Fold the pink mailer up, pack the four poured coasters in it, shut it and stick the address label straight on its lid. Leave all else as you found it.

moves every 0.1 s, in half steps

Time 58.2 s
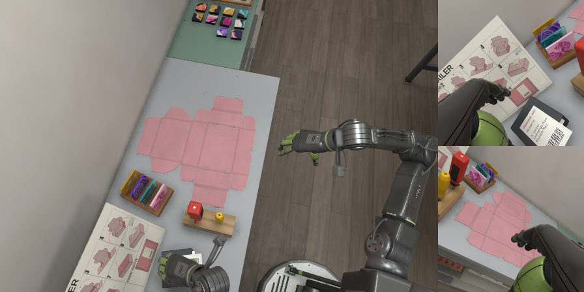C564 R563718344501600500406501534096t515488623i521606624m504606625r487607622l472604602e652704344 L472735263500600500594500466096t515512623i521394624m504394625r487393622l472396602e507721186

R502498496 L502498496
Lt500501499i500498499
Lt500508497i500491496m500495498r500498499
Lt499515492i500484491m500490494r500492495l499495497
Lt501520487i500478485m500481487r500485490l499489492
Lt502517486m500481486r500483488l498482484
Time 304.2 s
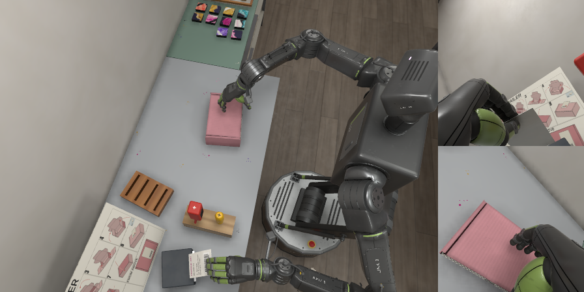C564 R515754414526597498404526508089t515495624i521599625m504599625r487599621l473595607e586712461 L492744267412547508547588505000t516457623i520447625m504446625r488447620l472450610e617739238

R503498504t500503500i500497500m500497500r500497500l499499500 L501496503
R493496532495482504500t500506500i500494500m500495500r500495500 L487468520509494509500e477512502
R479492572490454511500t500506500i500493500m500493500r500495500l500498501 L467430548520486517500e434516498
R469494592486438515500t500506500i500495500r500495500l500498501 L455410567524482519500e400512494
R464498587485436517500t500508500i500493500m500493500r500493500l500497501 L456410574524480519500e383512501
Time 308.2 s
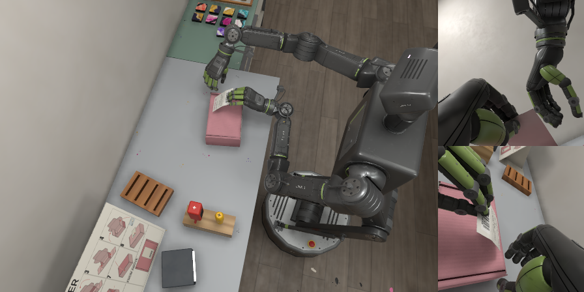C564 R497756445500600500438500422031t515524624i521570626m504571626r487571622l473573609e584715458 L510746424412542524542591496000t516457623i520447625m504446626r488447620l472450610e555761335

hold
hold
L494518490500496500500e492494498
L489536486500492500500e486490497
L495540488e487490500
L505538494e490492502
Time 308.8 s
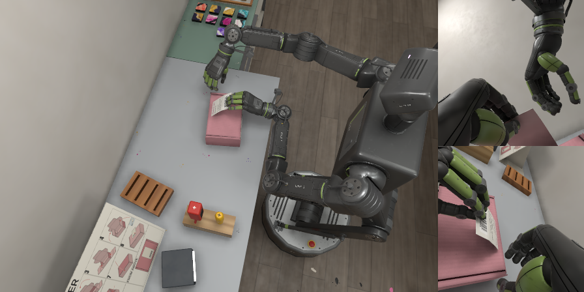C564 R497756445500600500438500422031t515524624i521570626m504571626r487571622l473573609e584715458 L509753422412541521542591498000t516457623i520447625m504446626r488447620l472450610e553760335

L513532497e496496503
L515526497e498496504
R504498497 L518524496e497494505
L516524495e502500505
L515528497e509506505
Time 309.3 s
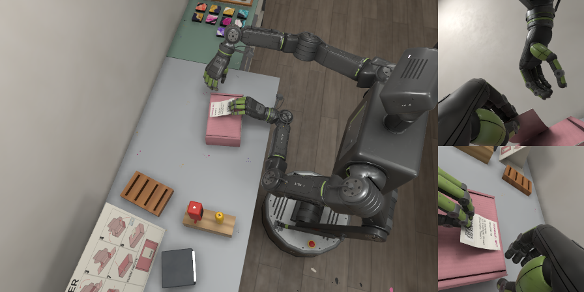C564 R497756445500600500438500422031t515524624i521570626m504571626r487571622l473573609e584715458 L512760422411541521542591498000t516457623i520447625m504446626r488447620l472450610e552759335

L513526497
L508514497
hold
hold
hold
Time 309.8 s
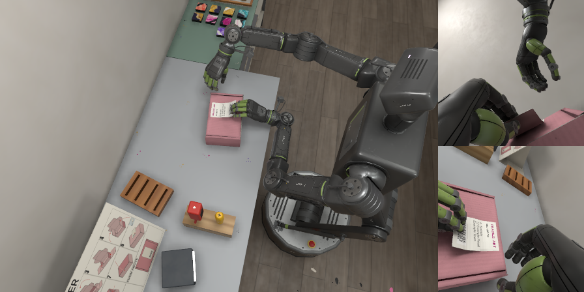C564 R497756445500600500438500422031t515524624i521570626m504571626r487571622l473573609e584715458 L514765422412542521542591498000t516457623i520447625m504446626r488447620l472450610e554760336

R494516450501500503500
R490536405501500507500
R491542399501500507500
R492536424501500507500
R496532455
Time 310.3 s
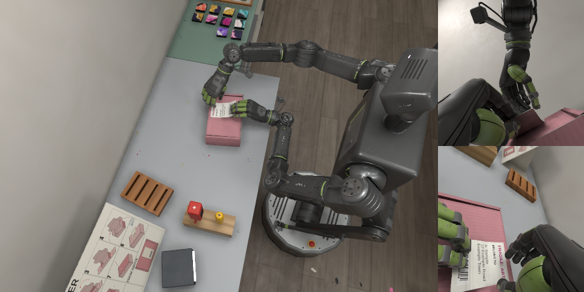C564 R495763428496600501438498422032t515524624i521570626m504571626r487571622l473573609e584723456 L514765422412542521542591498000t516457623i520447625m504446626r488447620l472450610e554760336

R500530482e499512493
R501528494
R502524496
R504514497
R504514497
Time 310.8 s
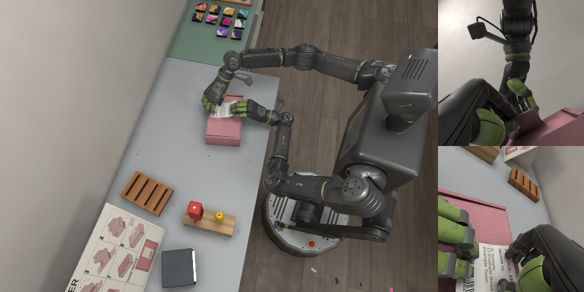C564 R494769425494600501438497422032t514524624i521570626m504571626r487571622l473573609e584725455 L514765422412542521542591498000t516457623i520447625m504446626r488447620l472450610e554760336

hold
Rt502500501
Lt501489496i500510496l500501500
Rm501500500 Lt500496499i500503499m500501500
Lt500501500i500499500m500499500r500499500l500499500
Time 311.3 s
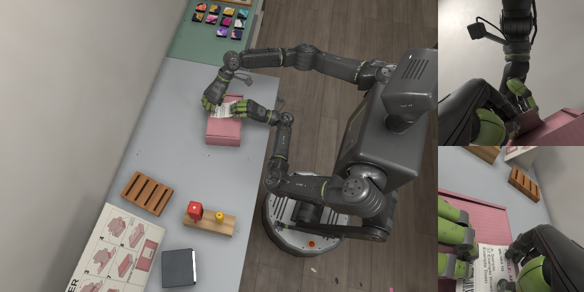C564 R494769424494600501438497422032t514523625i521570626m504570626r487571622l473573609e584725455 L514765422412542521542591498000t516458623i520447625m504446626r488447620l472450610e554760336

Rt503501500 Lt500503500i499497500m500496500r500496500l500496500
Lt500505500i499495500m500494500r500494500l500494500
Lt500511501i500490500m500491500r500492501l500487500
Lt500513501i501492500r499493501l500490500
Rt503501500 Lt500512501l500494499
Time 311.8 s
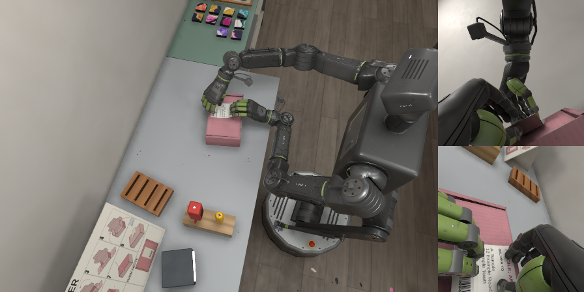C564 R494769424494600501438497422032t514523624i521570626m505570626r487571622l473573609e583725454 L514765422412542521542591498016t515469624i520438625m504438626r488438621l473439610e554760336

Rm499500500 Lt500508500l500495500
Lt500505500
Rt504502500 Ll500497500
Lt500501500
Lt501500500
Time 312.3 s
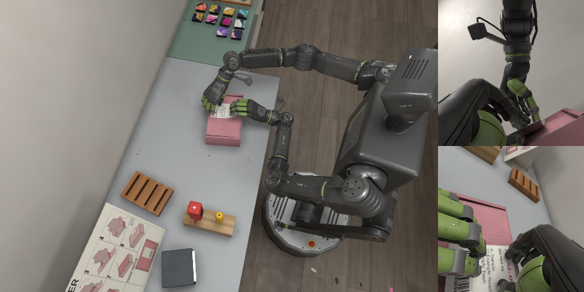C564 R494769424494600501438497422032t514523624i521570625m504570626r487571622l473573609e584725455 L514765422412542521542591498025t515476624i521437625m504436626r487436621l473434609e554760336

Lt500499500
Rm501500499 Lt500498500r500499500
L504498497
L511496497t500498500
L520494497t500497500
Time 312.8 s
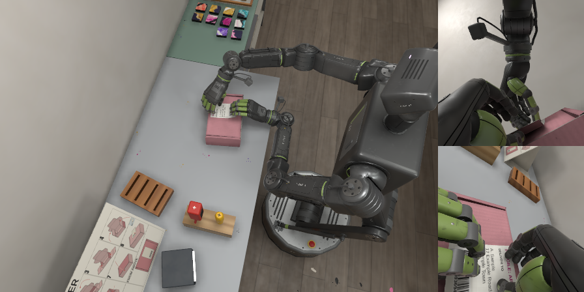C564 R494769424494600501438497421032t515523624i521570626m504570625r487571622l473573609e584725455 L514765422412542521542591498023t515475624i521437625m504436626r487436621l473434609e554761336

R505514498t504503500 L529494497t500496500
L533492497
Ri500502500m499500501 L538488497t501496500
Rt497504500 L544484498t501495499
Rt495505500 L558478496
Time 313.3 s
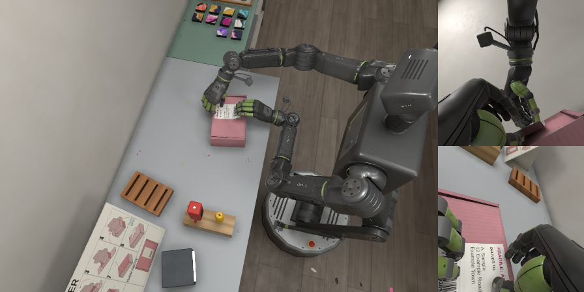C564 R495769424495600500438497422032t522523624i521570625m504570625r487571622l473573609e584725455 L521764421411542521542591498023t515475626i521437625m504436626r487435621l473434609e556762336

Rt493504500 L572470496t501494498
Rt491503500 L581466494t500493498e519506516
Rt489502500i500499500 L580464494t500492498e526510515
Rt490500500 L546480494e523510507
Rt491498500 Lt500499500
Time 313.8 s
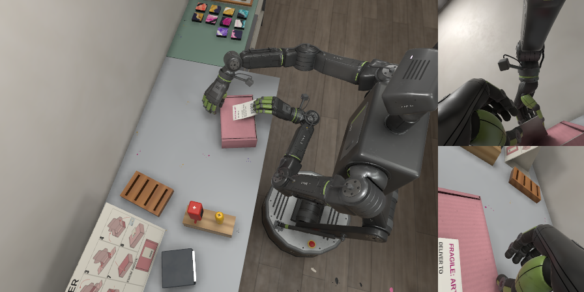C564 R495769424495600501438497422027t518528624i521570625m504570626r487571622l473573609e584725455 L538757420412542521542591498017t515468624i521437625m504436626r487435621l473434609e562765338

Rt492497500 L496500498t500501500
Rt492495500
Rt493494501 Lt500502500
Rt494492501 Lt500502500
Rt495491501
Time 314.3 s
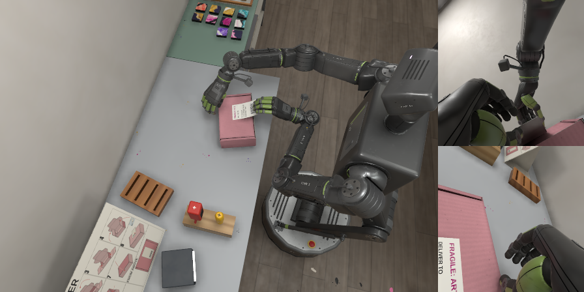C564 R495769424495600500438497422026t514529623i521570625m504570626r487571622l473573609e583725454 L538758420412542521542591498019t515470624i521437625m504436626r487435621l473434609e562765338

R502514505t495490501 L502498501t500502500
Rt495490501
Rt495490501 Lt500501501
Rt495490501
hold
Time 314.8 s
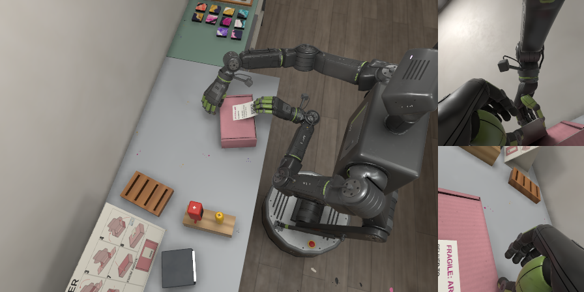C564 R495769423495600500438497422030t515525624i521570625m504570626r487571622l473573609e583725454 L538757420412542521542591498021t515472625i521437625m504436626r487435621l473434609e562765338

Rt494491501
hold
L496500498
Rt493492501 L489502499
L485504499
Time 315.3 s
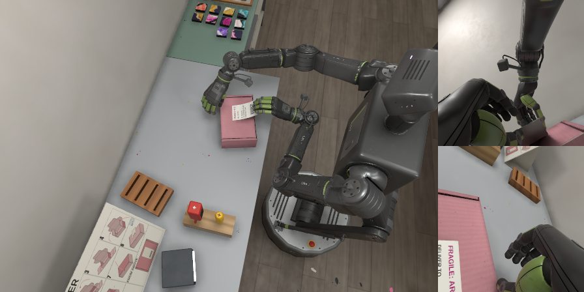C564 R495769423495600500438497422032t516523624i521570625m504570626r487571622l473573609e583725454 L537758420412542521542591498021t515472625i521437625m504436626r487435621l473434609e562765338

L483504498
Rt493493501 L487502498t500499499
hold
hold
Rt492493501 Lt499500500
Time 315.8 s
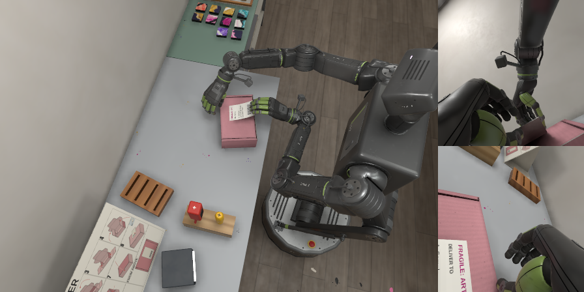C564 R494769423495600501438497422031t516523624i521570625m504570626r487571622l473573609e583725454 L535759420412542521542591498020t515471624i521437625m504436626r487435621l473434609e561765337

hold
R503506508 L496500500
R503490508 L489504499
R513476502 L485508499
R529464488499496502500t502501500 L487506498
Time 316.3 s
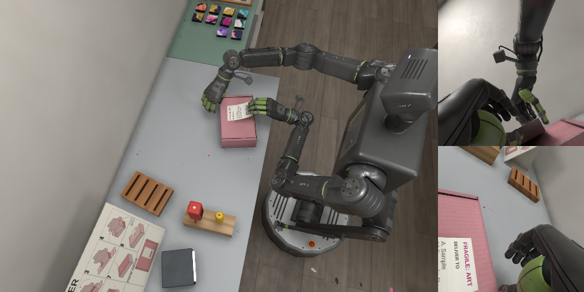C564 R495767424495600501438498422038t508517625i521570625m504570626r487571622l473573609e584724456 L532760420412542521542590498020t514471624i521437625m504436626r487435621l473434609e560765337

R544464480499492502500t506506499 L488504496t500501500
R553468475500492500500t506506499 L488504494t501501500
R542476479498494499500t504504499 L489504495
R519488489 L495502497
Rt501501500
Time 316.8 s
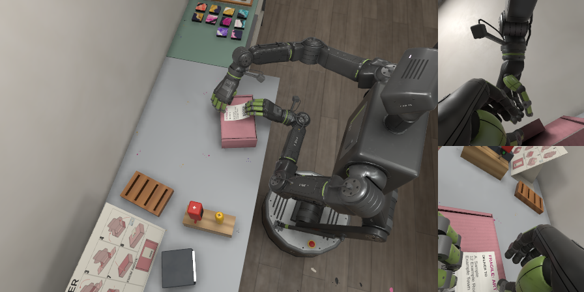C564 R505761420494600500442496419032t515523624i521570625m504570626r487571622l473573609e590724462 L529761420412542521542591498021t515472624i521437625m504436626r487435621l473434609e559764335

Lt500500501
hold
Lt500499500
hold
hold
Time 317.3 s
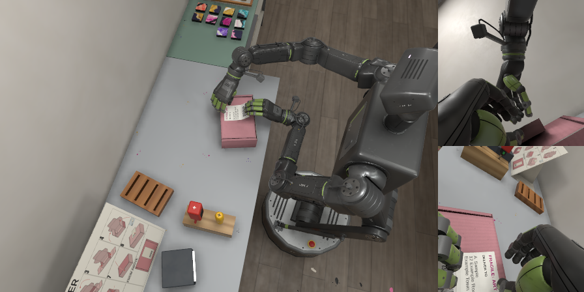C564 R505761420495600499442496418031t515524624i521570625m504570626r487571622l473573609e590724462 L529761420412542521542591498020t515471625i521437625m504436626r487435621l473434609e559764336

L502498496
hold
Lt501500500
hold
R504500497
R514514498
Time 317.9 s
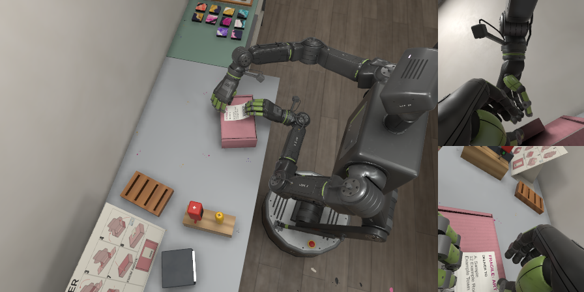C564 R505761420495600499442496418031t515524624i521570625m504570626r487571622l473573609e590724462 L529761420412542521542591498020t515471624i521437625m504436626r487435621l473434609e559765335

R523530498e520514513
R521536499e515512510
R512530499e508512502
R504526497
R502524496
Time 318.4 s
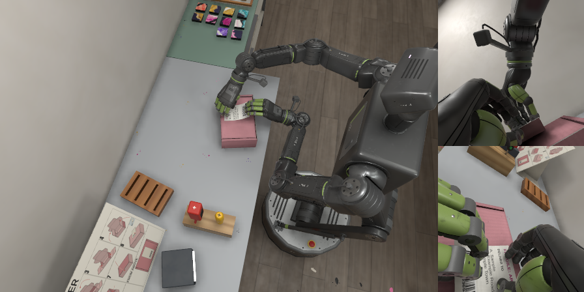C564 R509769420495600499442496419031t515524624i521570625m504570626r487571622l473573609e594728464 L529761420412542521542591498020t515472624i521437625m504436626r487435621l473434609e559764335

R502516496 Lt499500500
hold
Lt499499500
L501496498
hold
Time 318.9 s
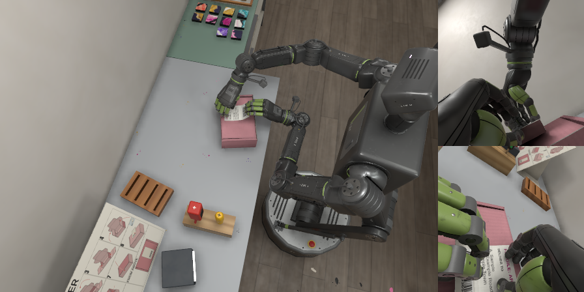C564 R509770420495600500442497419031t515524624i521570625m504570626r487571622l473573609e594728464 L529761420412542521542591498021t515472625i521437625m504436626r487435621l473434609e559764335

hold
R503512499500500500500
Lt500498500
Lt500502500i500496500m500496500r500497500l500496500
L498494499
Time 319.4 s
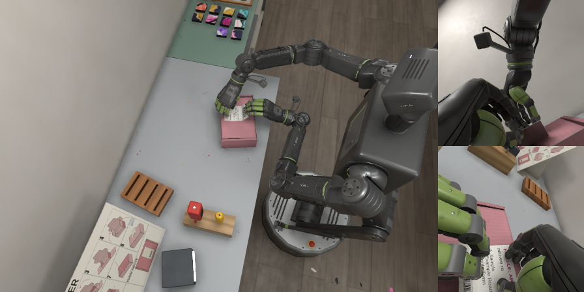C564 R509770420495600500442497419031t515524624i521570625m504570626r487571622l473573609e594728464 L530761420412542521542591498020t515471625i521436625m504436626r487435621l473433609e559764335

L496490498t500507500i500493500m500493500r500493500l500493500
Rt500499500 L496490498
R502512496 L496492498t500507500i500493500m500493500r500493500l500493500
L496490498
Rt500499501 L496490498t500506500i500494500m500495500r500495500l500495500
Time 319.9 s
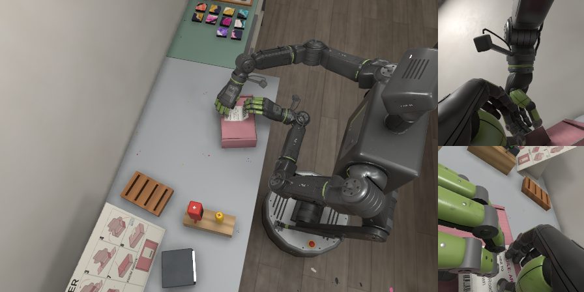C564 R509770420495600500442497419031t515523624i521570625m504570625r487571622l473573609e594728464 L529759420412542521542591498039t515480625i521426625m504426626r487426621l473423609e559764336

Rm501500500 L497492496
L497494496i500498500
Rt501500501
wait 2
R503514499
hold
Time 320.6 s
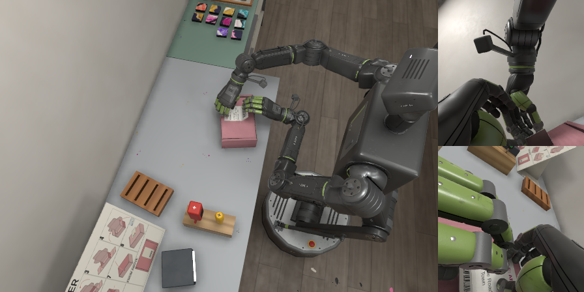C564 R509769420495600500442497419031t515524625i521570625m505570626r487571622l473573609e594728464 L528758420412542521542591498046t514484625i521423625m504423626r487423621l473421609e558763335

hold
hold
Rt501500500
L498500499
hold
Rt500499500
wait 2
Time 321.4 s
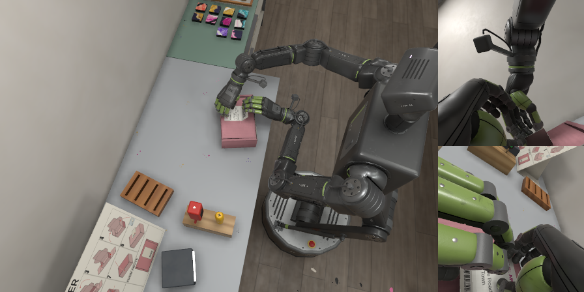C564 R509770420495600500442497419031t515524624i521570625m505570626r487571622l473573609e594728464 L528758420412542521542591498046t514484625i521423625m504423626r487423621l473421609e558763336

L504500497
L508500497
L513500497
L513500497
hold
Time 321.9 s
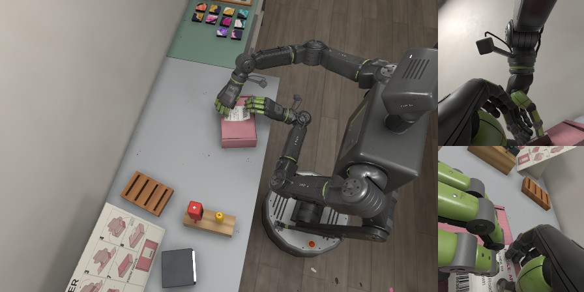C564 R509770420495600500442497419031t515524624i521570625m505570626r487571622l473573609e594728464 L530759420412542521542591498046t514484625i521423625m504423626r487423621l473421609e559764336

hold
hold
R505498498 L520488488500504500500e494500495
R511484497 L533478474500508500500
R527480496 L523472451501522498500e483516433
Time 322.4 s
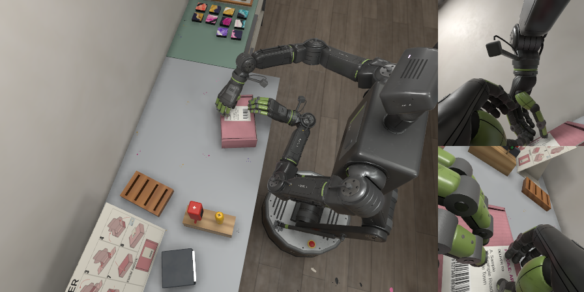C564 R510768420495600500442497418032t515523625i521570625m505570626r487571622l473573609e594728464 L534756417413542526542590495046t515484625i521423625m504423626r487423621l473421609e558764334

R542486497 L505470428502534501500e463512387
R539500498t500501500 L491468412502542501500e440486357
R523510498 L483468406500546500500e431458341
R512520499 L477468405500548500500e436432330
R505520498 L476468407502548501500e450408324
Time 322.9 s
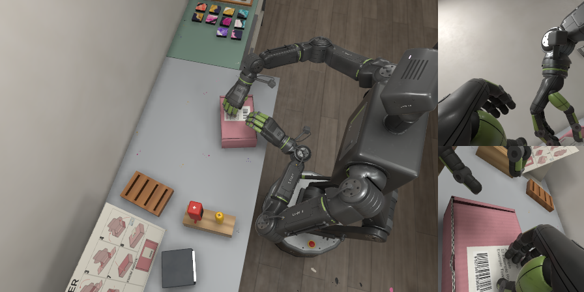C564 R517770420495600500442497419031t515524625i521570625m505570626r487570622l473573609e601729469 L532748397428542556538591480046t515484625i521423625m504423626r487423621l473421609e544758295

R507498499500498500500 L478466408503548499500e473388324
R516484499500492500500 L479470413501544498500e499384340
R529476501502478501500 L488482444498528499500
R542480501502466501500
R543492504502466501500
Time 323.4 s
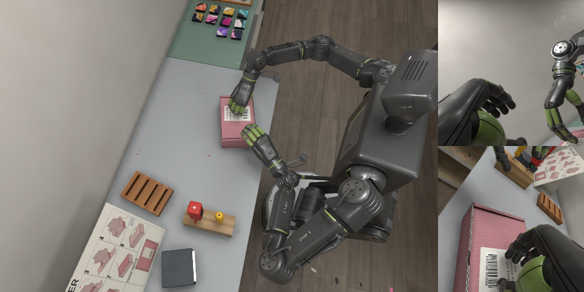C564 R523767420495600500455498411031t515524625i521570625m505570626r487570622l473573609e603728471 L529742380449542575530590470046t515484625i521423625m504423626r487423621l473421609e542736263

R534502504500474500500
R520512501501484498500
R510520498
R505522498
R504520500
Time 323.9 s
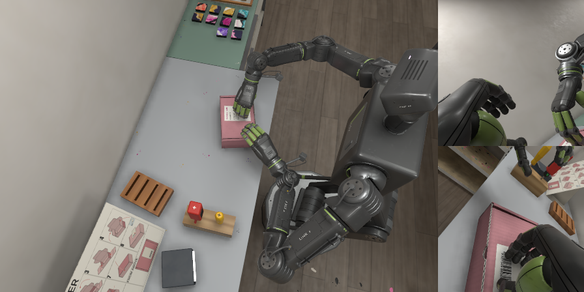C564 R527770421495600500467498406031t515524625i521570625m505570626r487571622l473573609e604730471 L529743381449542575530590470046t515484625i521423625m504423626r487423621l473421609e542736263

R504514500 L503498499
Rt500499500
hold
Rt501499500
Rm499500500
hold
Ri500501501 L504498502
